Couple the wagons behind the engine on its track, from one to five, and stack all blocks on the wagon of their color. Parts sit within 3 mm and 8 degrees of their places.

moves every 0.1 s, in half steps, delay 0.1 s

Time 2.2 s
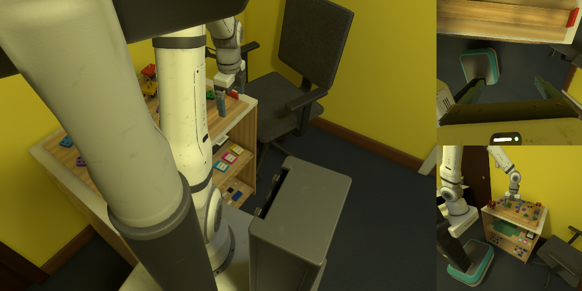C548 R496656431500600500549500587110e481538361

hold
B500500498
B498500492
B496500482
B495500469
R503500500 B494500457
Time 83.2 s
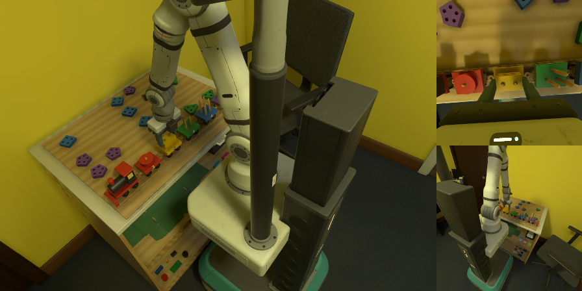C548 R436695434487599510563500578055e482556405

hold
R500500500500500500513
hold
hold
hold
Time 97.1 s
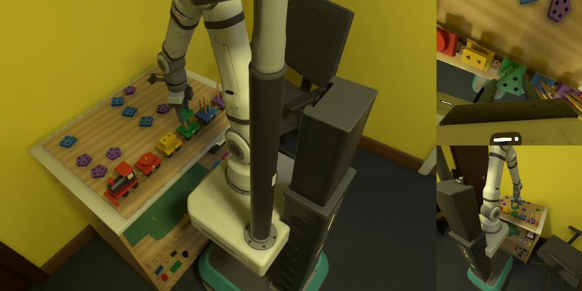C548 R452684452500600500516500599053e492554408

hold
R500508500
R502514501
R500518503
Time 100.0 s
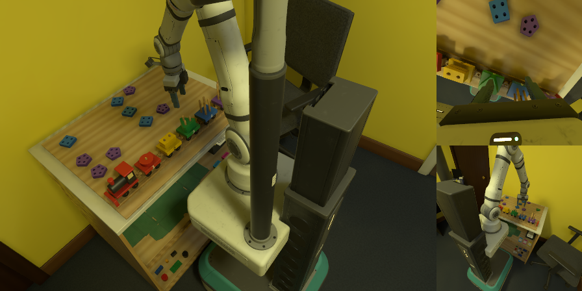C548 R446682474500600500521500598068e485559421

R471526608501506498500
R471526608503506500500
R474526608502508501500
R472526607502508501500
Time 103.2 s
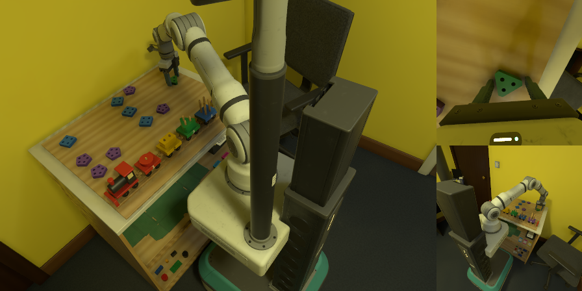C548 R426712547500600500535500594068e465614473

R500498500500500500460
R500498500500500500460
R501498498500500500490
R501486498500500500490
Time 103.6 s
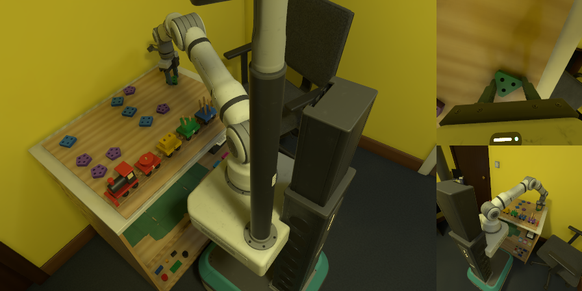C548 R426712547500600500535500594053e465614473

R501462496500502500490
R505440481500506500500
R513426456500510500500
R520426431500516500500
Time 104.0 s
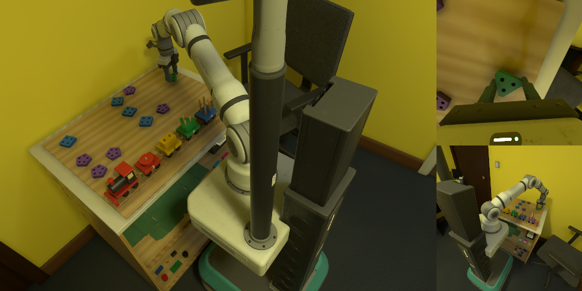C548 R426706546500600500537500593053e466609471

R524440414500522500500
R527458403499526502500
R531472399497526500500
R531478396498526499500
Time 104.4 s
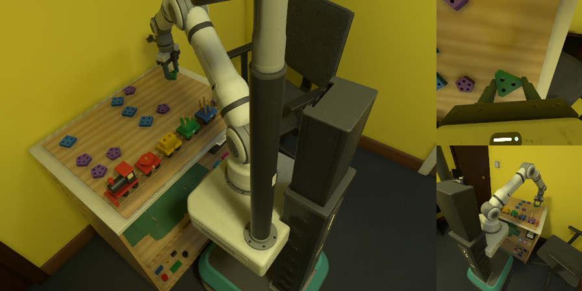C548 R431693529500600501550500587053e471589458

R529482395498528499500
R529482395500528500500
R531484396500528500500
R531484396498526499500
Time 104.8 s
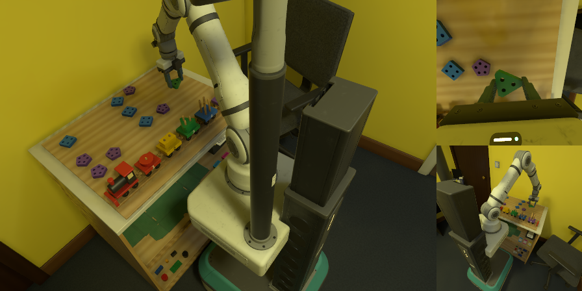C548 R438689508500600501566500575053e476574445

R528484396497526500500
R529484398497528500500
R529484395500528500500
R529484395500526500500
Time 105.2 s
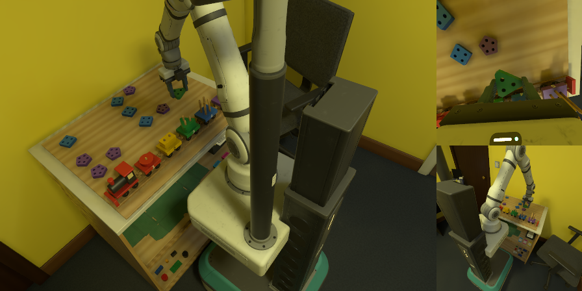C548 R444686486500600500579500561053e482564430

R529484395498526499500
R528488402497526500500
R526494411497524500500
R520500431500518500500
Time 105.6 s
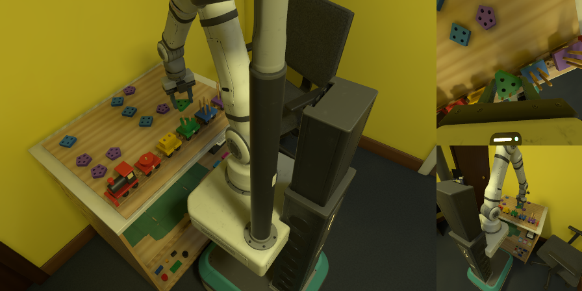C548 R450683465500600500589500545053e489556415

R512506453500512500500
R506508477
hold
R501500498
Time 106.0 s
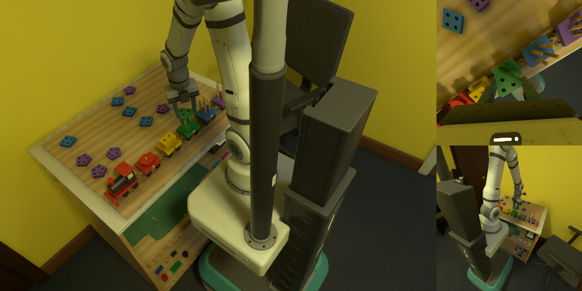C548 R454684454500600501593500536053e492554409

hold
hold
R500508500
R499516502498502499500
R499522502
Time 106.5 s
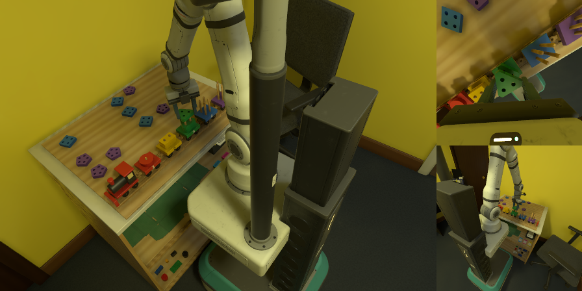C548 R454685454500600500593500536053e492554409

R499524502
R500526500
R500528500
R500518500
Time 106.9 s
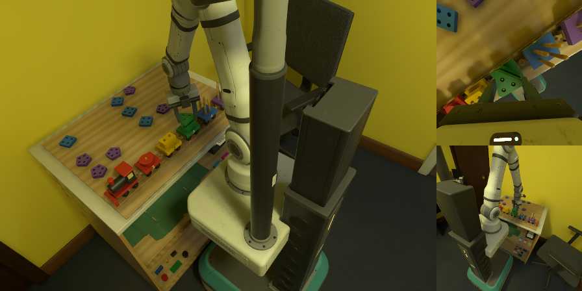C548 R454691454500600500594500535053e489556413

R500506500
hold
hold
R500500500500500500511
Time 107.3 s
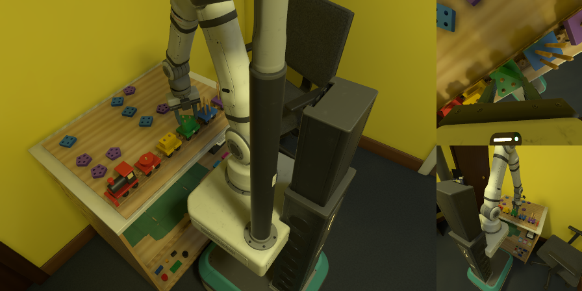C548 R454692454500600500594500535053e487557415

hold
hold
hold
R499496502
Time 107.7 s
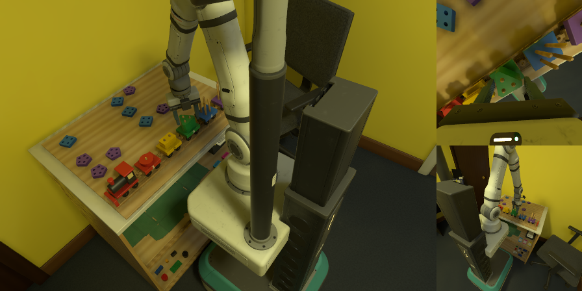C548 R454692454500600500594500535064e487557415

R496472502
R488450506500502500500
R457450521502512501500
R423472538500520500500
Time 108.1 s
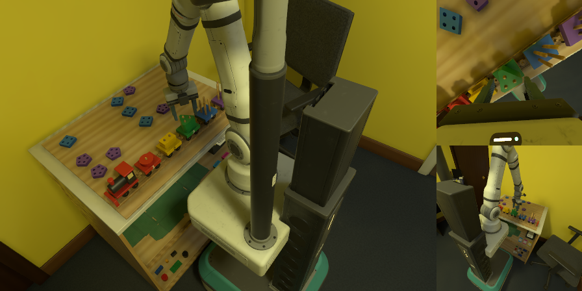C548 R452686455500600500594500534064e490555412

R401500548500524500500
R398522549500524500500
R400534547500526500500
R400542547500526500500
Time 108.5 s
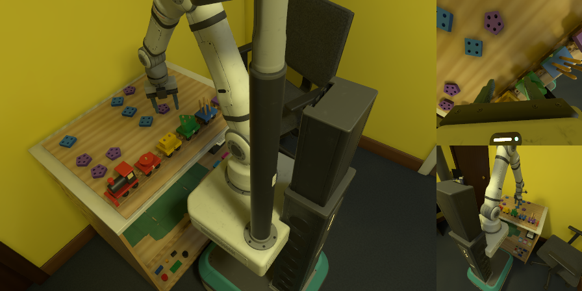C548 R432686464500600500598500518064e480559418

R402546547500524503500
R408550543500522503500
R420556538502520501500
R435558532500516500500
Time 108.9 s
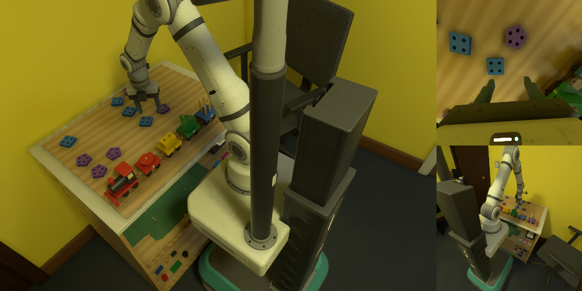C548 R412696474500600500600500500064e464570429

R460550521502510501500
R480536512502506501500
R495518503
hold
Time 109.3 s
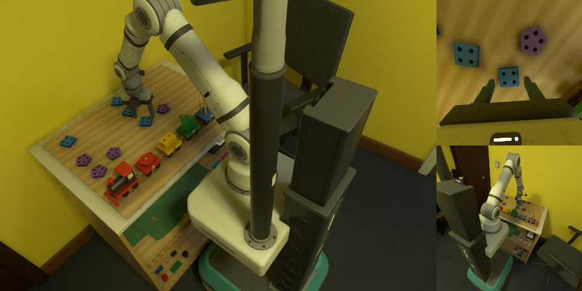C548 R405705477501600500600499494064e455580435

R500500500
hold
R500502500
R500516500
R501530498499500502500
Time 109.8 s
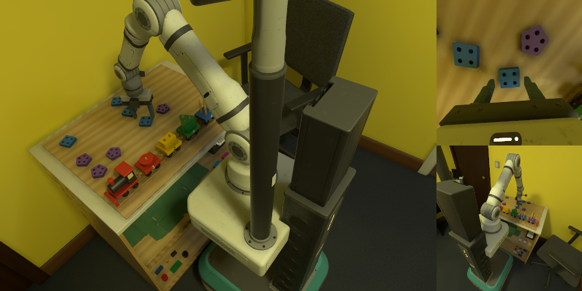C548 R404706477500600500600500494064e454580436

R500534500
R502528501
R500514500
R501504498
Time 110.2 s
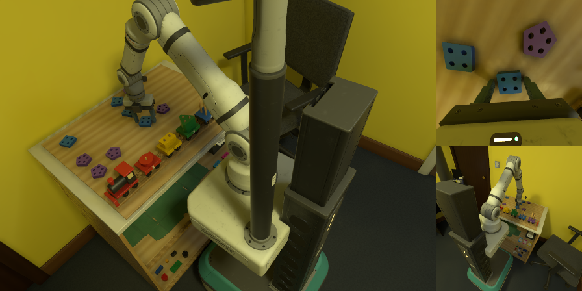C548 R404712477500600500600500494064e452584438

hold
hold
R500500500500500500460
R500500500500500500460
R500500500500500500460
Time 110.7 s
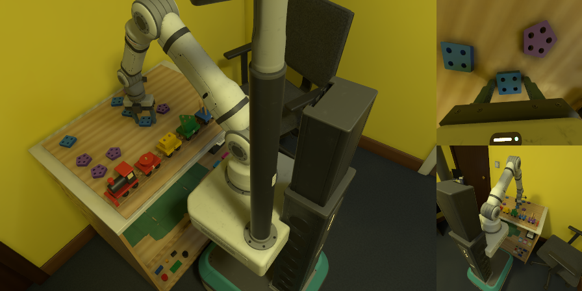C548 R405712477500600500600500494064e452584438

R500500500500500500460
R500500500500500500460
R500500500500500500490
R500494500500500500490
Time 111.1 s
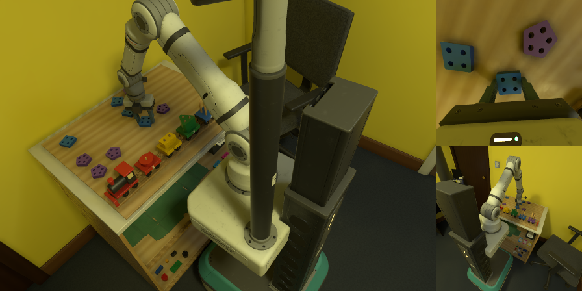C548 R405712477500600500600500494049e452584438

R503472500500498500490
R511444499500496500500
R533420498500488500500
R555410496500478500500
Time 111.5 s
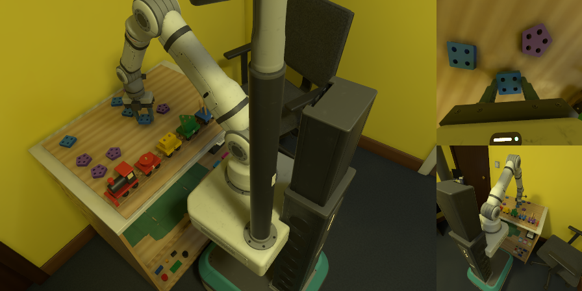C548 R405707477500600500600500495049e454581436

R573420495500468500500
R586436493501462498500
R590454494501460498500
R590464494500462497500
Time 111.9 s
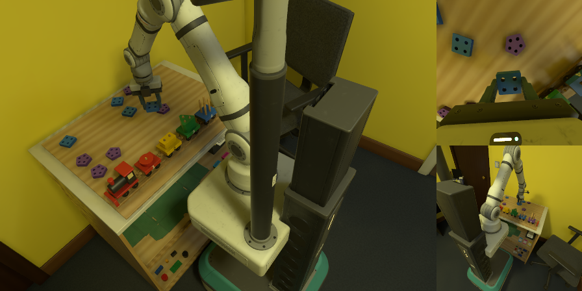C548 R419691476499600500599501516049e468568429

R592470495498462499500
R592474495500462500500
R590474494500460500500
R590476494501460498500
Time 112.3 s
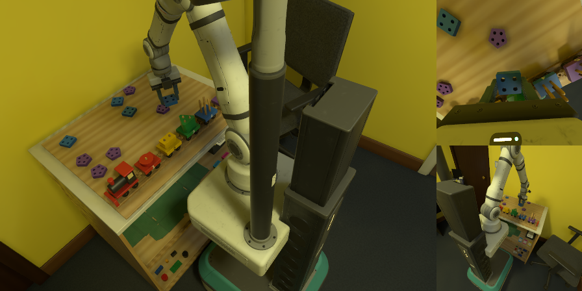C548 R438684475499600500591501542049e481561424

R590478494500460497500
R590482494500462497500
R585488494500464497500
R573496495500468500500
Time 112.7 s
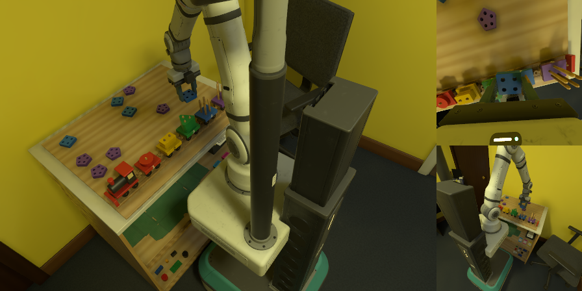C548 R457680474500600500575500566049e492556417

R552504496500478500500
R533512498500486500500
R514510499
hold
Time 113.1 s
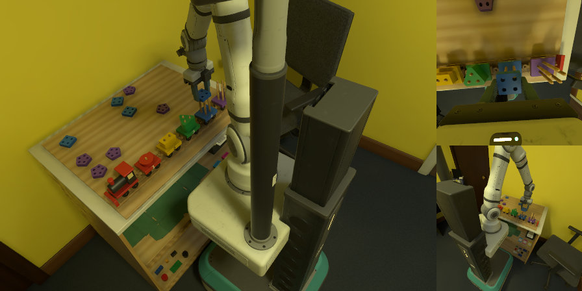C548 R468680473499600500563501578049e496555415

R500500500501500498500
hold
hold
R499506502
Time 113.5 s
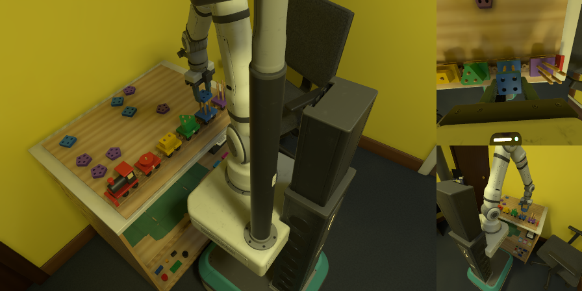C548 R469681473500600500562500578049e496555415

R499514502
R499520502
R500522500
R500532500
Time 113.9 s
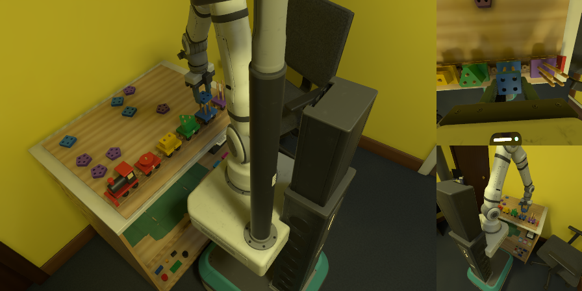C548 R469683474500600500562500578049e495556417

R500544500
R500554500
R500554500
R500544500500500500500
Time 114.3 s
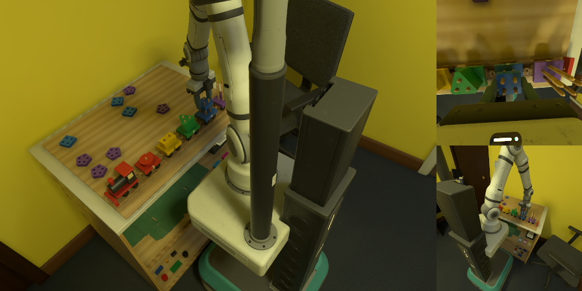C548 R469692474500600500562500578049e492559424

R500532500
R500516500
hold
hold
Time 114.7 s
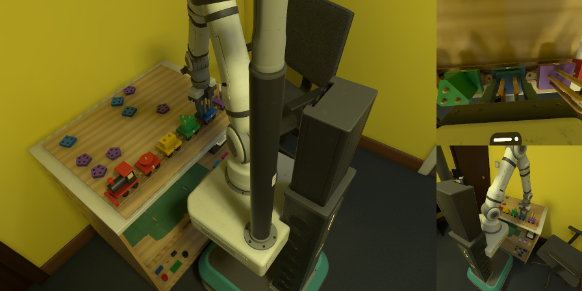C548 R469699474500600500562500578049e489561430

R500500500500500500515
hold
hold
hold
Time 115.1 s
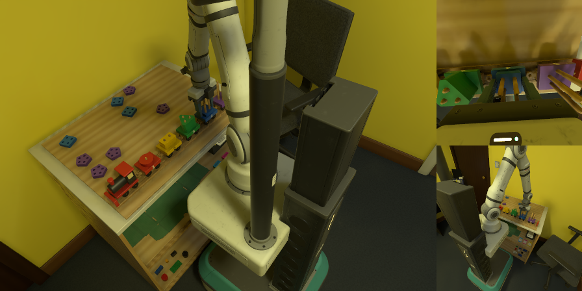C548 R469699474500600500562500578060e489561430

R500496500
R500474500
R499448502
R492418501
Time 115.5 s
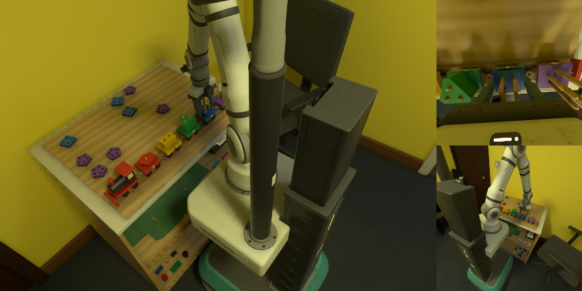C548 R469696474500600500562500578064e490561428

R478406505500498500500
R447422514500494500500
R418454521498490499500
R399488526498488499500
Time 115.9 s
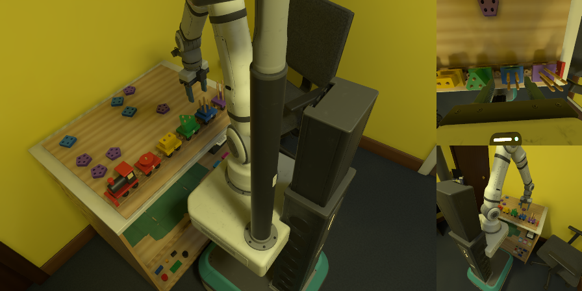C548 R461679476500600500560500580064e494556417

R393512526500488500500
R396526526500488503500
R396534526499486502500
R399536526500486500500
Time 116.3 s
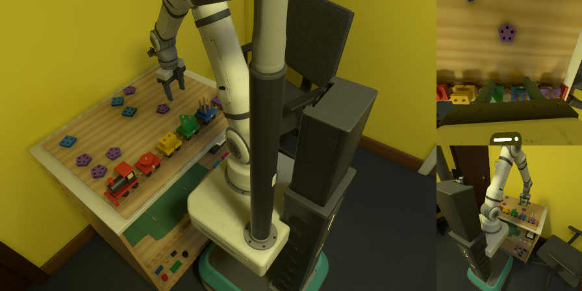C548 R440682481500600500553500585064e483561424

R397538525502488501500
R397536525500488503500
R398536527500488503500
R398536527500488500500
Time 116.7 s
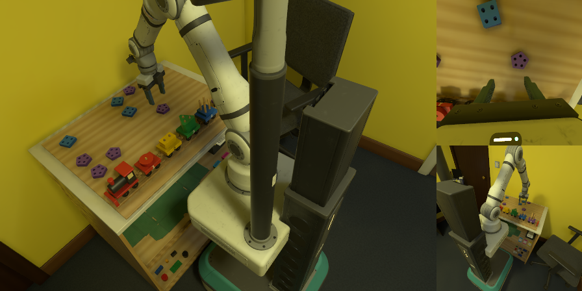C548 R419689486500600500545500589064e469570433

R399536526500488500500
R399538526502488501500
R402540526500488503500
R411540520500488503500
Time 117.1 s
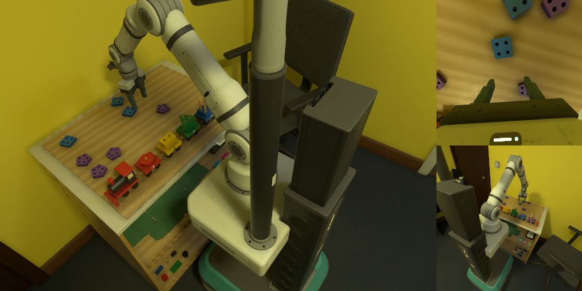C548 R398697491501600500537500593064e455583440

R425538519502490501500
R449532512502494501500
R471524507
R490512502
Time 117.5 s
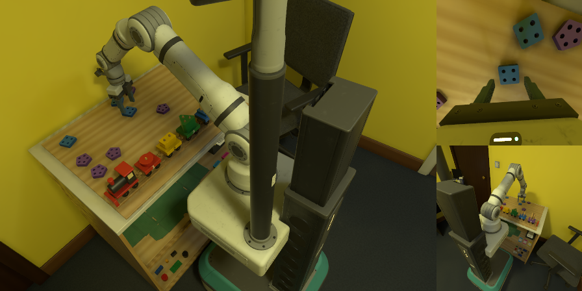C548 R384704494501600500531500595064e444596444

R499504502
hold
hold
hold
R500516500500498500500
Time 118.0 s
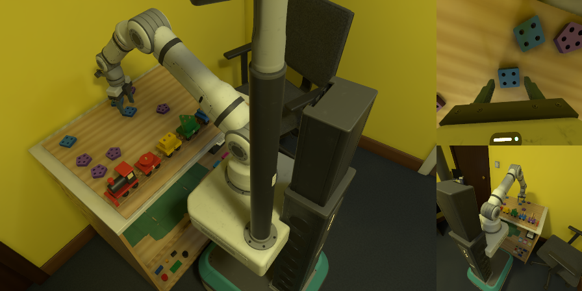C548 R383705494500600500531500595064e443597444

R500532500
R500536500
R500526500
R501514498
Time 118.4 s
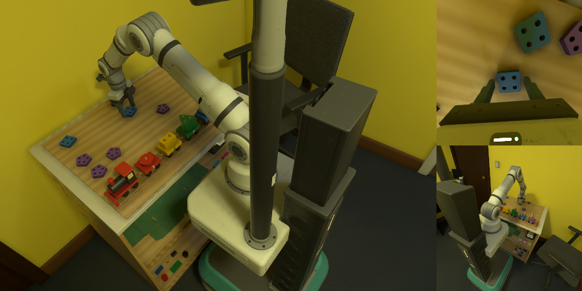C548 R383711494500600500530500595064e442600445

hold
hold
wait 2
R500498500500500500460
R500498500500500500460
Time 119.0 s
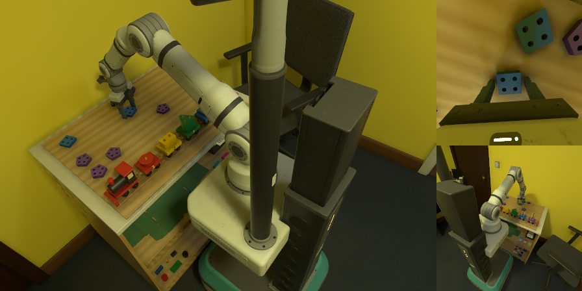C548 R383712494500600500530500595064e442601446

R500500500500500500460
R500500500500500500460
R500500500500500500490
R500500500500500500490
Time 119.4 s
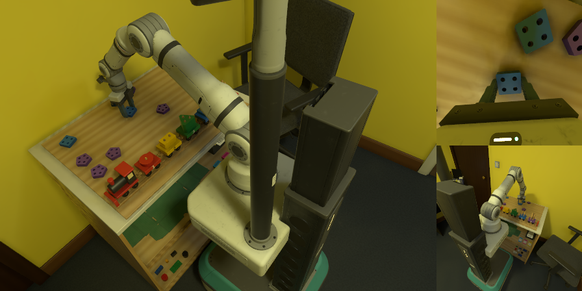C548 R383712494500600500530500595049e442601446

R500496500500500500490
R503474500
R510446498
R530422491500504500500
R553416486500508500500
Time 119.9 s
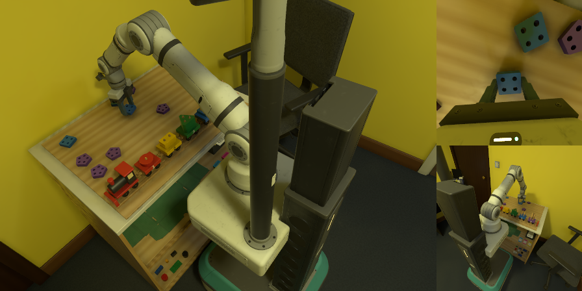C548 R384707494500600500530500595049e443598444

R578424481500510500500
R593440478498510499500
R601458474498512499500
R607470474498512499500
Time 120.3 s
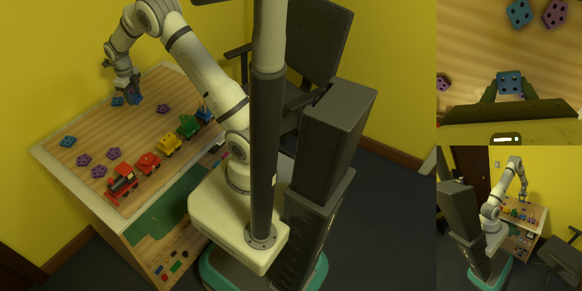C548 R398692491500600500536500593049e455582439

R610476473500514500500
R611478472500514500500
R611480472500514497500
R608480472500512497500
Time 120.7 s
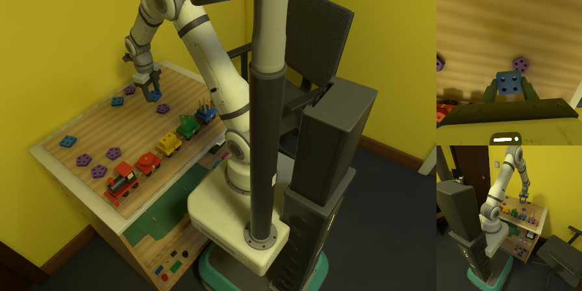C548 R420686485499600500545500589049e470569432

R608480472498512499500
R611480472500514500500
R610480473500514500500
R608482472500514497500
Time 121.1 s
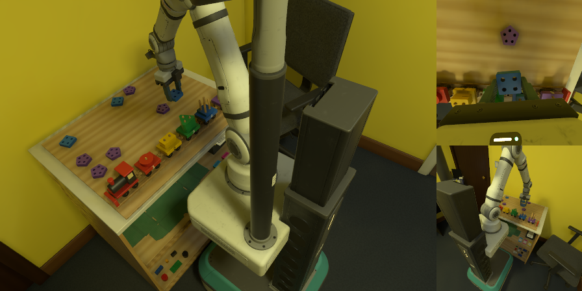C548 R443682480499600500553500585049e483561425

R600488476500512497500
R589492480498510499500
R564500485498508499500
R539506490
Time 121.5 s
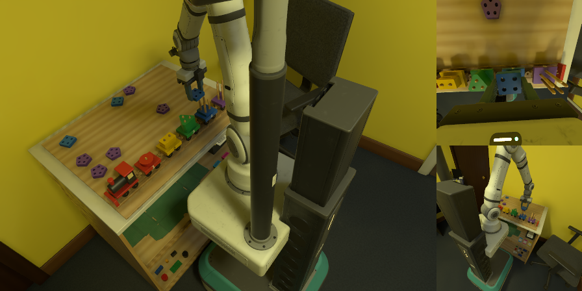C548 R464680475499600500561500579049e494556417

R517506495
hold
hold
R499500502
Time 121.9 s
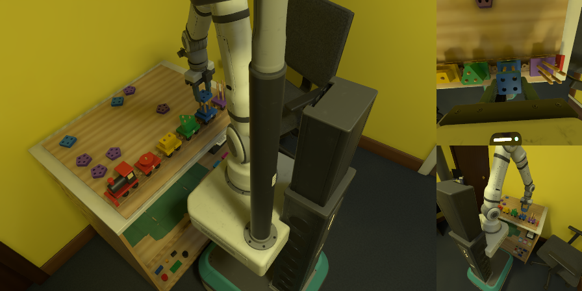C548 R469681473500600499562500578049e496555415

hold
hold
R499508502
R499516502
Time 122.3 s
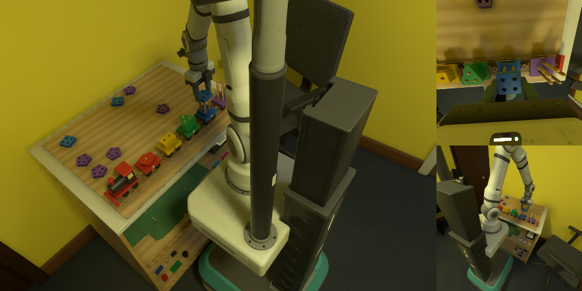C548 R469681474500600499562500578049e496555416

R499522502
R500526500
R500540500
R500552500
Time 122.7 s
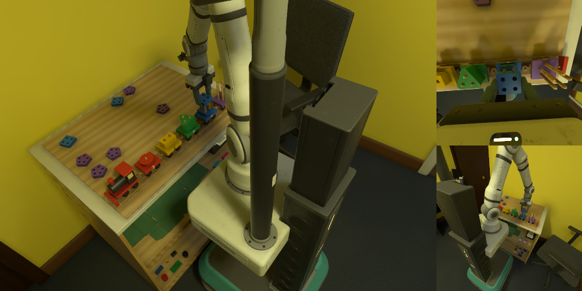C548 R469686474500600499562500578049e495557419

R500550500
R500538500
R500520500
hold
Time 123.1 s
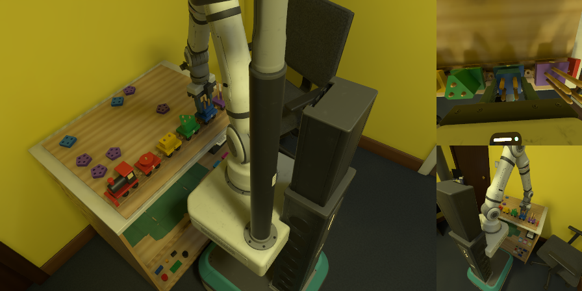C548 R469695474500600499562500578049e491560426

hold
hold
hold
R500500500500500500515
hold
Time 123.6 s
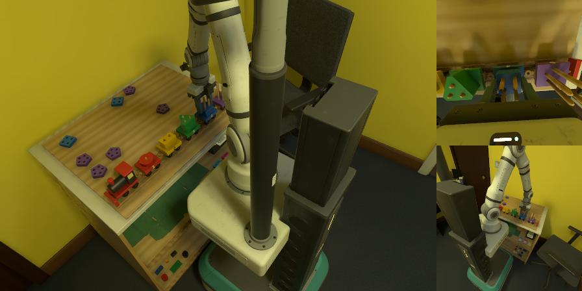C548 R469695474500600500562500578049e491560427

hold
hold
hold
hold
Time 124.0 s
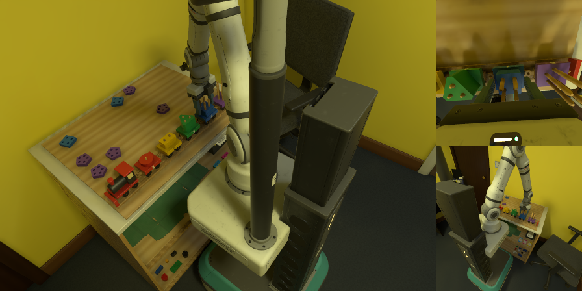C548 R469695474500600500562500578064e491560427

R500492500
R500466500
R493438502
R474418510500494500500
R448420520500488500500
